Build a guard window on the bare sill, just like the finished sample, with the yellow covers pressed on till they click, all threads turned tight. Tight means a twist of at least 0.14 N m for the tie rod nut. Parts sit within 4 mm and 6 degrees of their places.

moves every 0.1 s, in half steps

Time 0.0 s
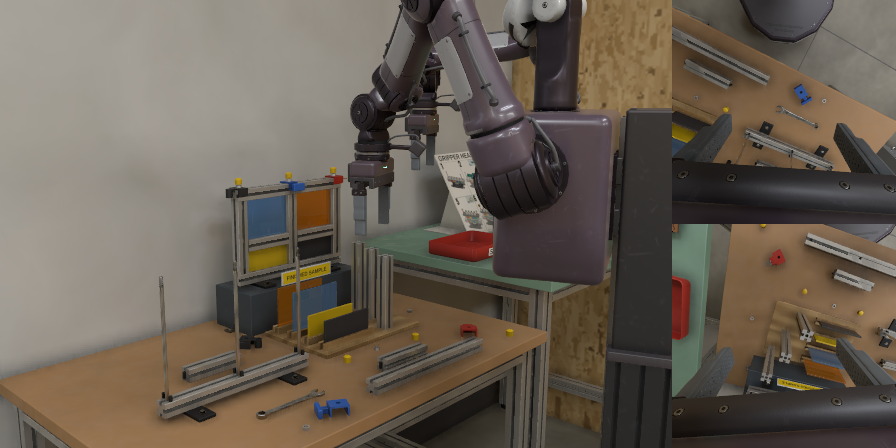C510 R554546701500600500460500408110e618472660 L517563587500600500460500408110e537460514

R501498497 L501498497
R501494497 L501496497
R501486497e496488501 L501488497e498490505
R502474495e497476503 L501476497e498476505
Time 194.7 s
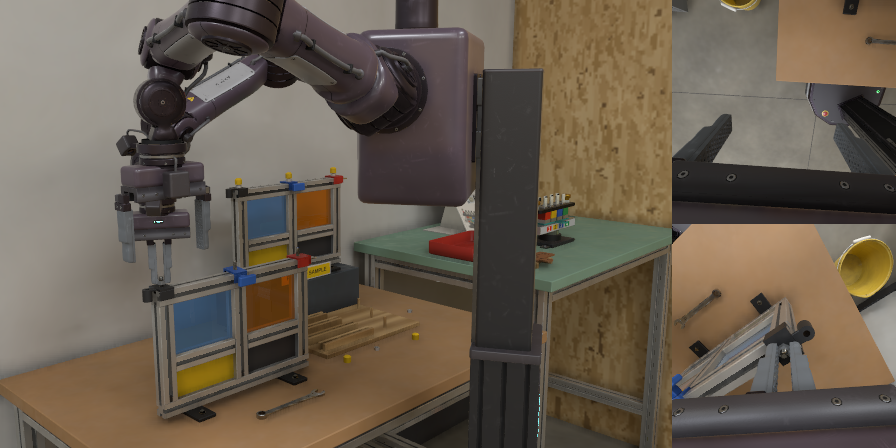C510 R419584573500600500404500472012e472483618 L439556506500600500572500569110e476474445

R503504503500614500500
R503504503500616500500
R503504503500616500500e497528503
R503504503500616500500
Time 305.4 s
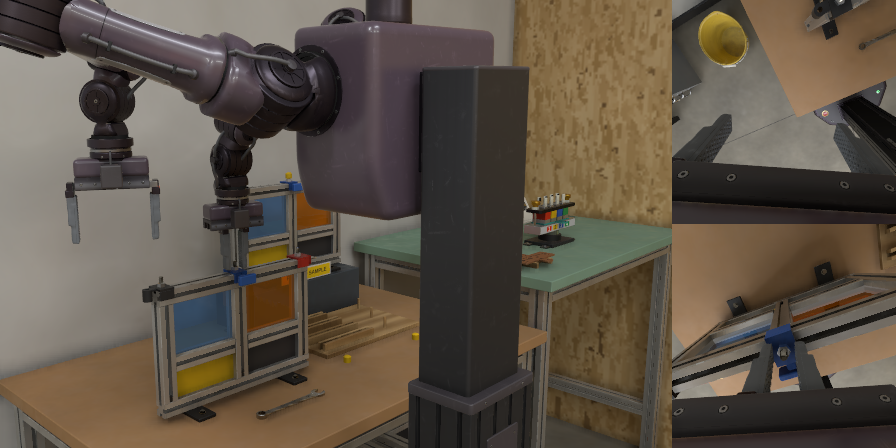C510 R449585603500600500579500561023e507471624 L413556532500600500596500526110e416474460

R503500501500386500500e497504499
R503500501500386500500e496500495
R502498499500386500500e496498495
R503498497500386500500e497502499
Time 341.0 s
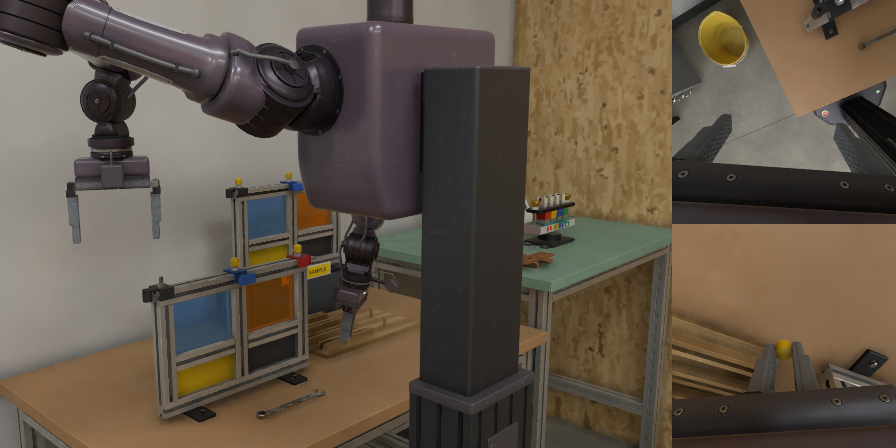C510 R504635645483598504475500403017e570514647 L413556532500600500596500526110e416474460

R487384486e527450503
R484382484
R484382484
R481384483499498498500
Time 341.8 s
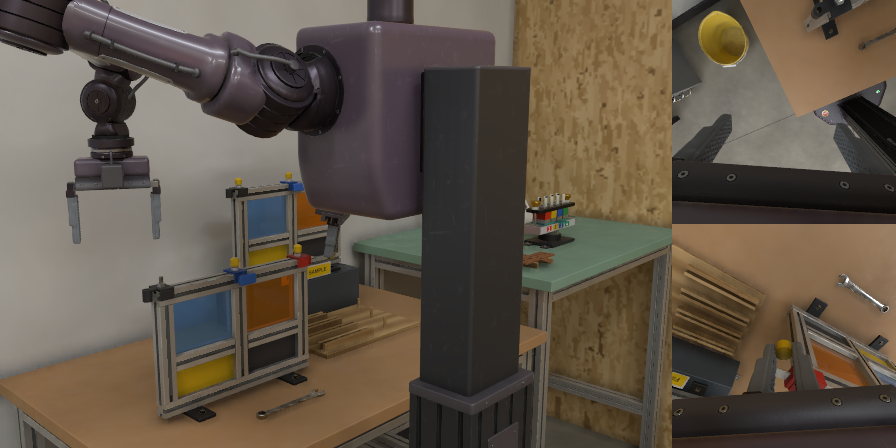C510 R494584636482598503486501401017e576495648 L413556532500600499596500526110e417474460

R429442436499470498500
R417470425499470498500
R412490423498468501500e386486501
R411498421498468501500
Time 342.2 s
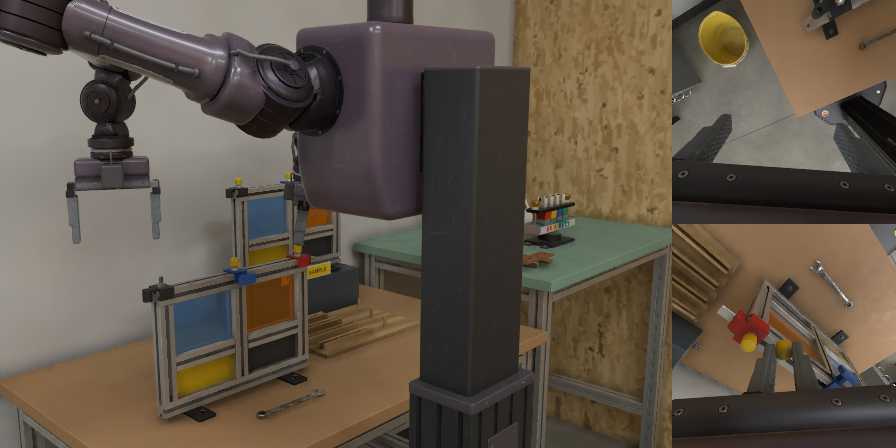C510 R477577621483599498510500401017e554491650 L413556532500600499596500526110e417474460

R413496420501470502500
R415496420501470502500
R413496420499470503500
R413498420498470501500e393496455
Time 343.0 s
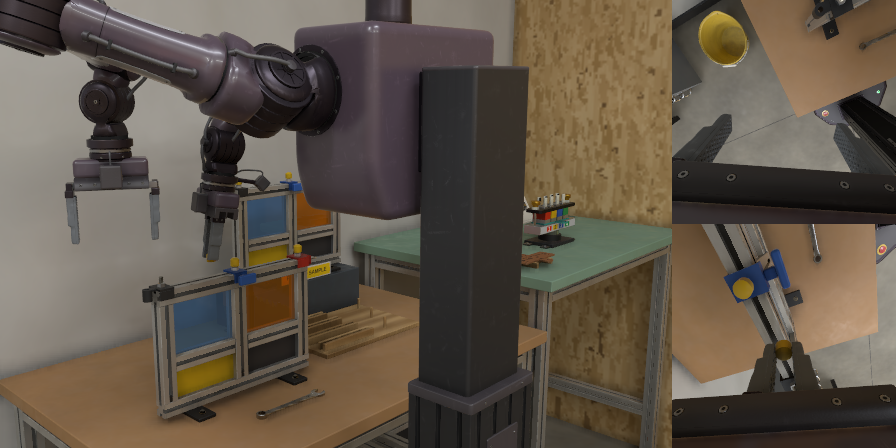C510 R439577588486599491552500415017e507490630 L412556532500600500596500526110e417474460

R422502428499472503500e424504416
R435500440499476503500e443500427
R450500454501482502500
R465502466501486502500
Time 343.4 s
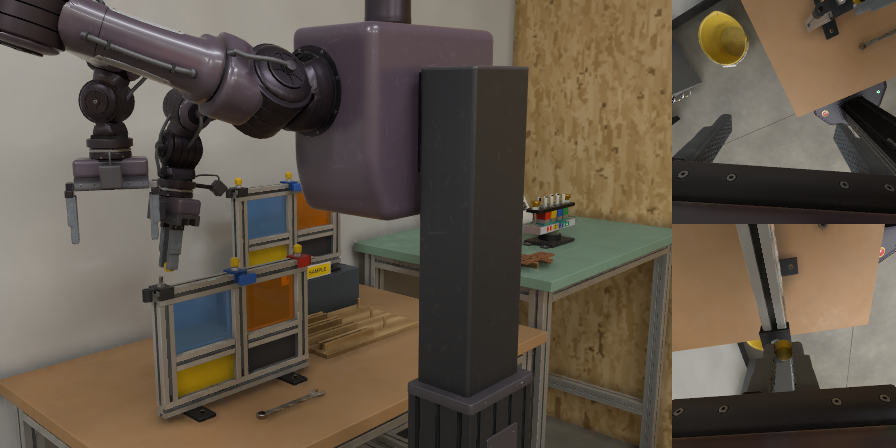C510 R421578572488599488569500427017e494490613 L412556532500600500596500526110e417473460

R477504476499490503500
R488502489
R499498498500500500500
hold
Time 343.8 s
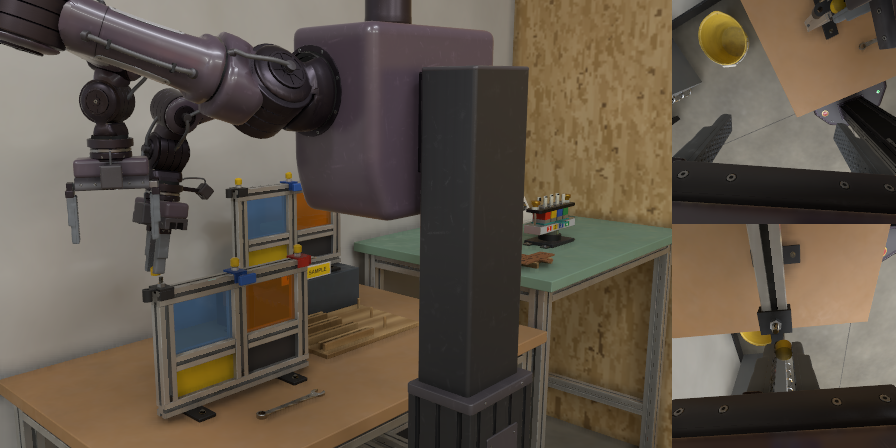C510 R417578568488598487572500431017e491491609 L413556532500600500596500526110e417473461

hold
hold
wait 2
R506498500
hold
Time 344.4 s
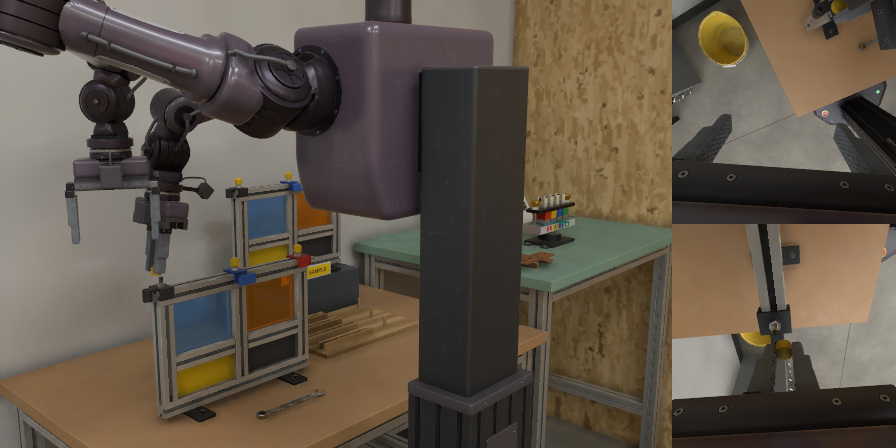C510 R418578568488599488572500431017e491491609 L413556532500600500596500526110e417473460

hold
hold
R506500511
R508502518
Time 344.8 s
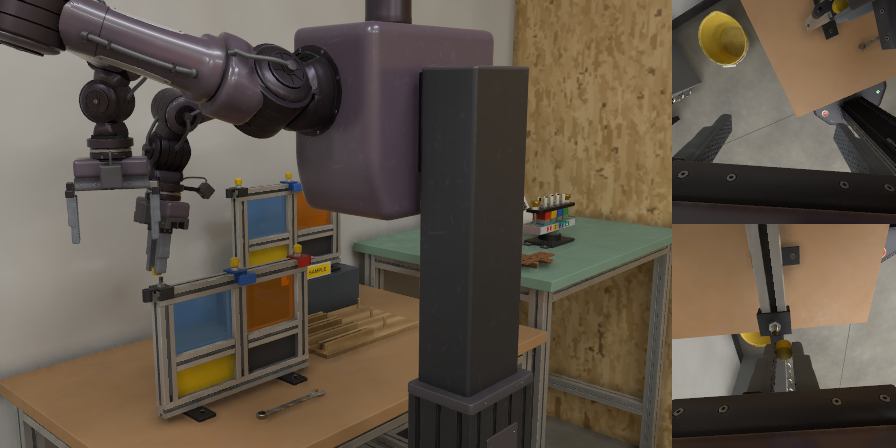C510 R418578569488599488572500431017e491491609 L413556532500600500596500526110e417473460

R508502518
R507504514
R505506509
R505506502501500502500
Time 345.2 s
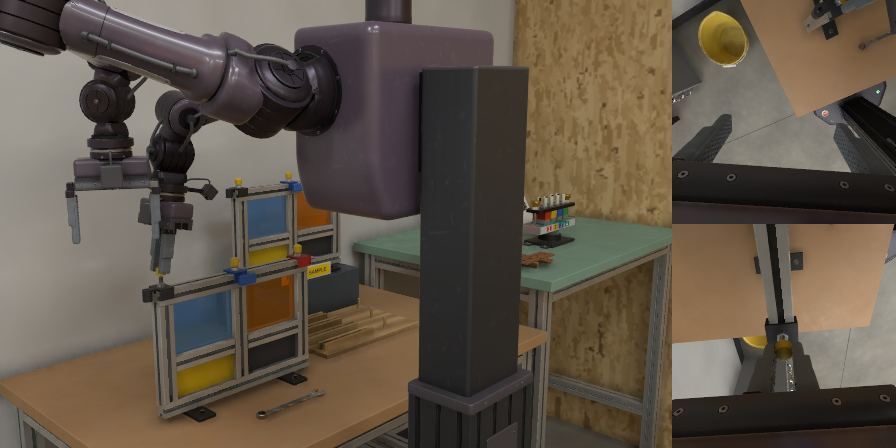C510 R419579572488599487572500431017e492491611 L413556532500600500596500526110e417473460

R504508501
R504508501
hold
hold
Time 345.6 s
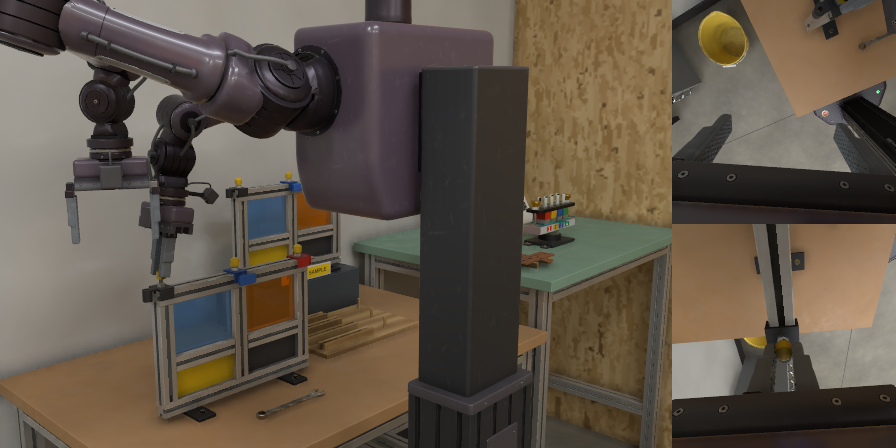C510 R419581572487598488572501431017e493492612 L413556532500600500596500526110e417473460

R504500501
hold
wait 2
R504504501
R504510501
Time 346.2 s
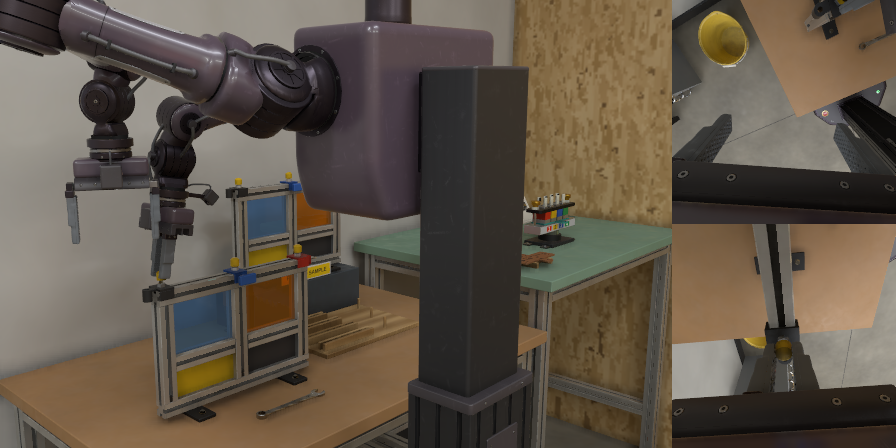C510 R419582572487598488572501431017e493493612 L413556532500600500596500526110e417473460

R504512501
R504512501
hold
hold
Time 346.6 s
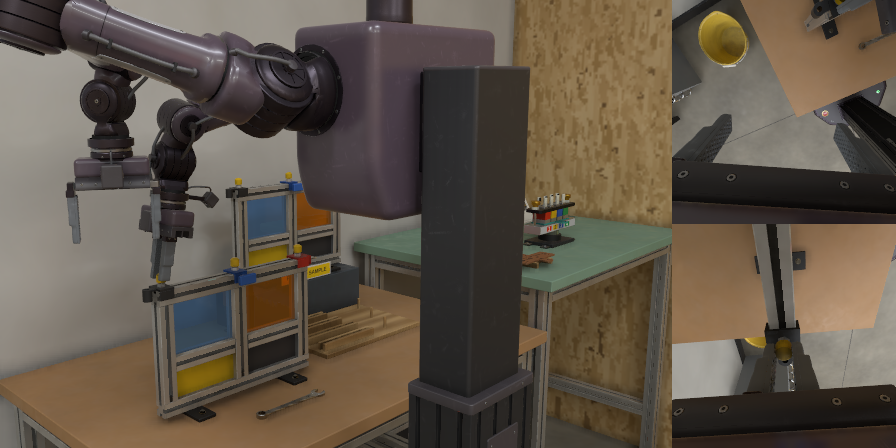C510 R418583572487598488572501431017e492493612 L413556532500600500596500526110e416473460

R506502500
R506494500
R506492500
hold
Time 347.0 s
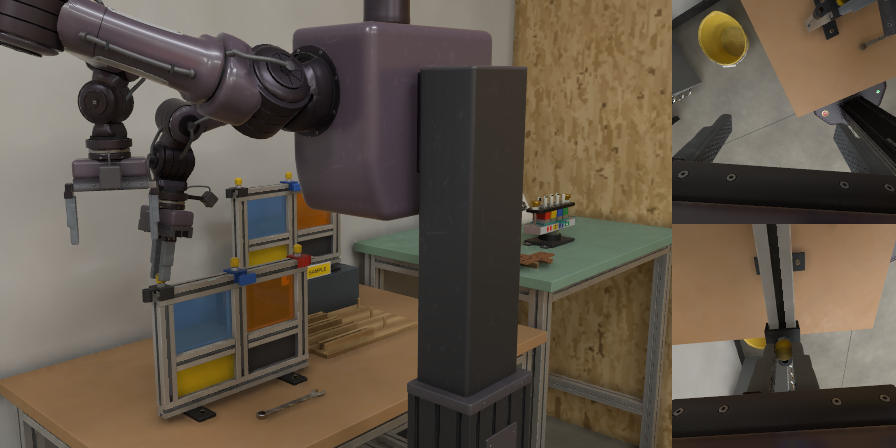C510 R418583572488598488572500431017e492493612 L412556532500600500596500526110e417473461

hold
R506492500500500500524
hold
hold
hold
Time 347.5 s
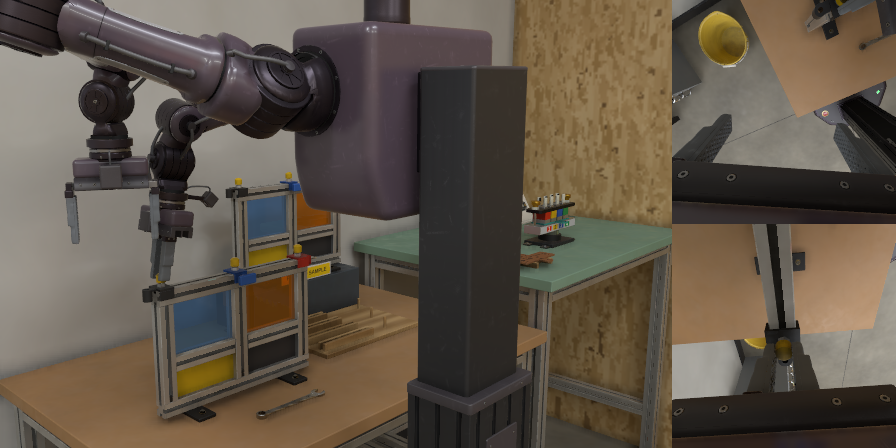C510 R419583572488599488572501431021e492493612 L412556532500600500596500526110e417473460

hold
hold
R501490502500500500520
R501476502
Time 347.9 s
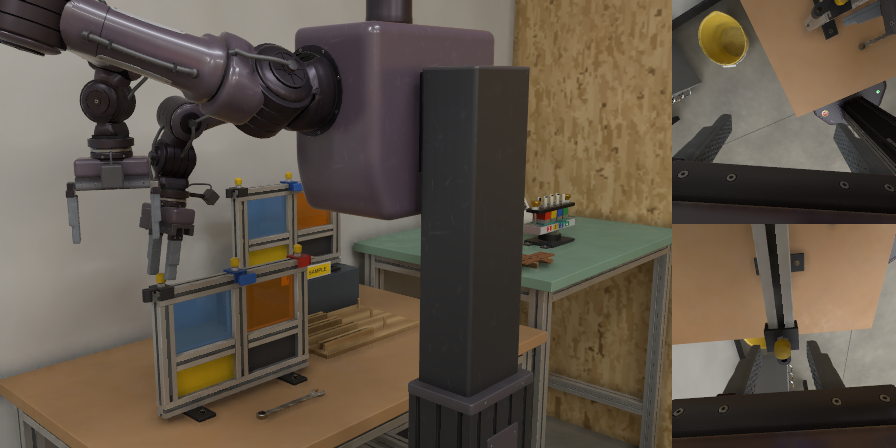C510 R419581572488598488572501431055e493492612 L413556532500600500596500526110e417473460

R506454498
R515434495
R528430488
R544438480e516466516
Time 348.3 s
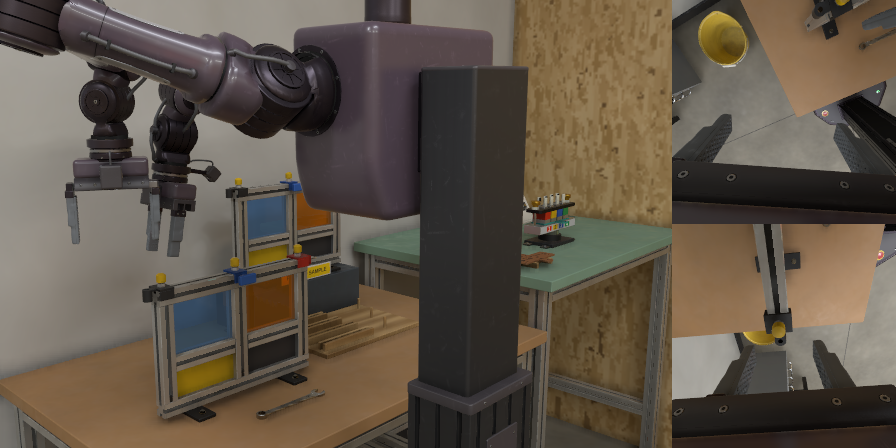C510 R421569571487598488572501431061e495486614 L413556532500600500596500526110e417473460

R546452480e515470514
R537464485e511474507
R525480491e507480502
R511492496
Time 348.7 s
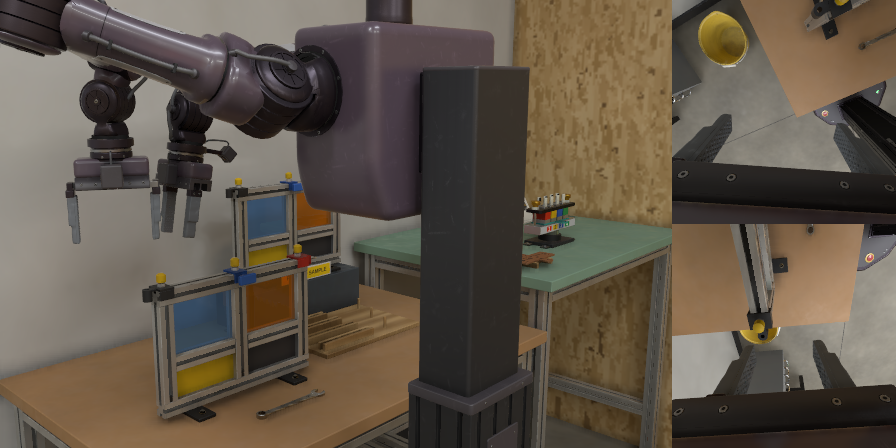C510 R429561568487598488572501431061e498480617 L413556532500600500596500526110e417474460

hold
hold
R516504522501500497476
R532508548504500494500
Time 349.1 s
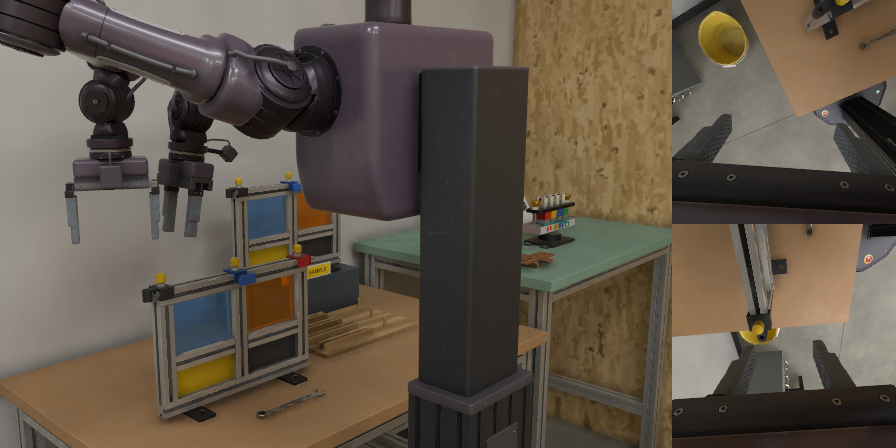C510 R429561568488599488572501431061e499480618 L412556532500600500596500526110e417474460

R548514577506500494500e532478531
R556518595508500493500e542470536
R561518602507500491500
R560520600509500490500
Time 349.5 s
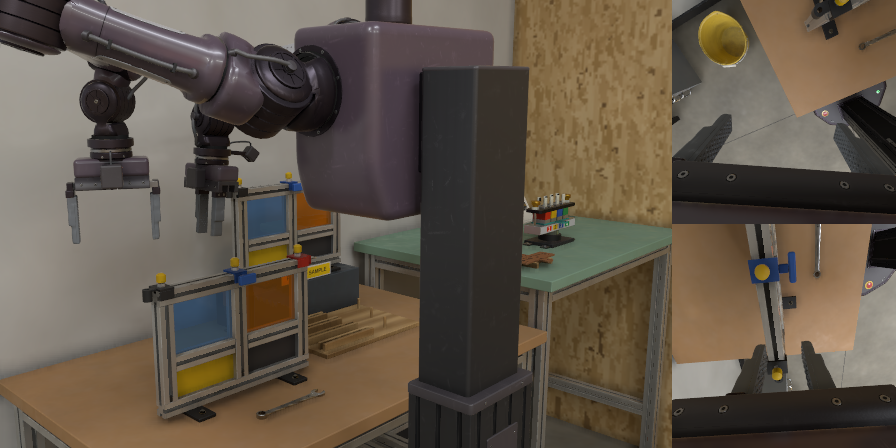C510 R441565589494600494572500430037e509476627 L413556532500600500596500526110e417474460

R550532582509500490500
R536542560507500491500
R521544531
R510538509
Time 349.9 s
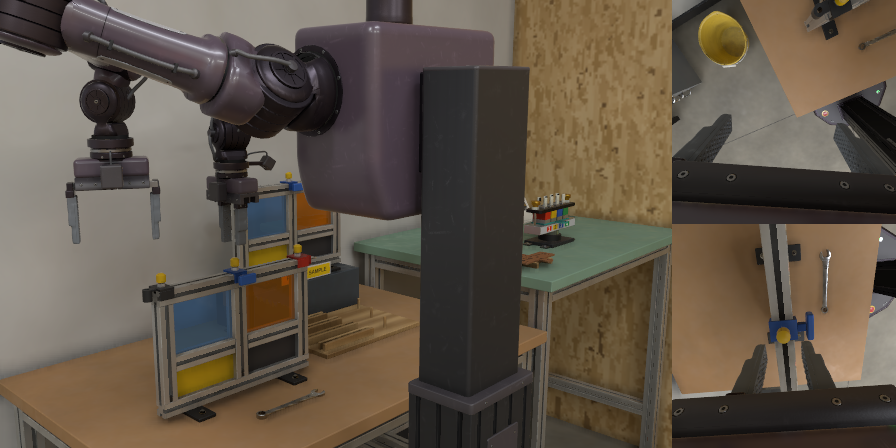C510 R448572603500600499572499430037e513479632 L413556532500600500596500526110e417474460

R504522501502500499500
hold
R504498501
hold
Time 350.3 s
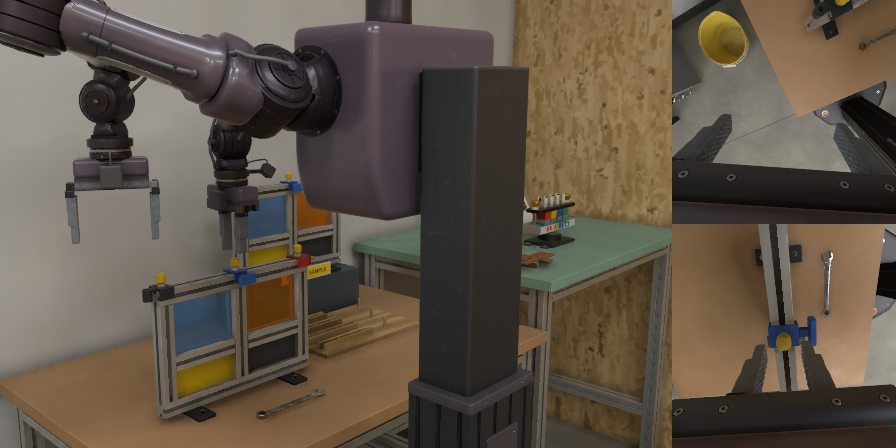C510 R449576603500600500572500431037e512480632 L413556532500600500596500526110e417474460

R503500501
R502514499
R504526499
R504528499
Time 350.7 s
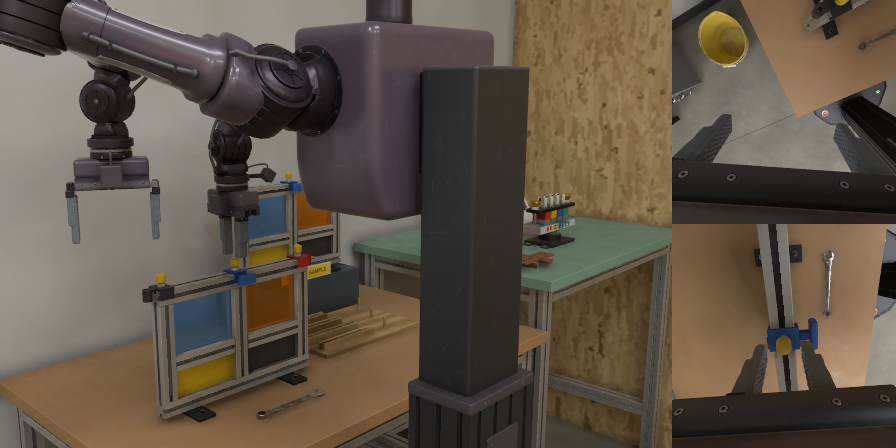C510 R449580603501600500572499431037e511482632 L413556532500600500596500526110e417474460

R502522499e492508496
R504512499
R504502499
hold
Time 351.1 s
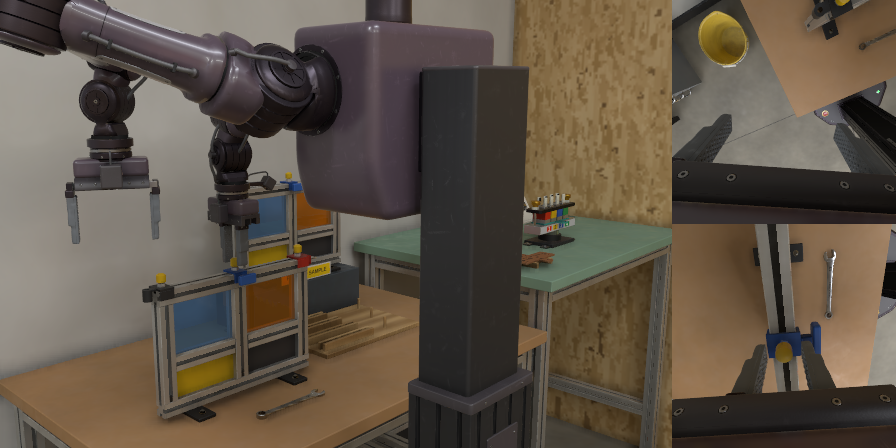C510 R449583603500600500572500431037e510483632 L413556532500600500596500526110e417474460

R502498499501500502464
hold
R503500501500500500500
hold
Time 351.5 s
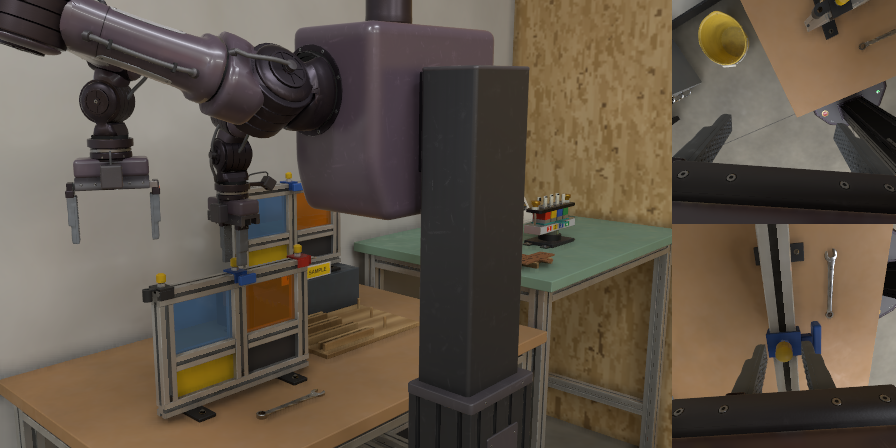C510 R449583603500600500572500431031e510483632 L413556532500600500596500526110e417474460

hold
hold
hold
hold
R504500499
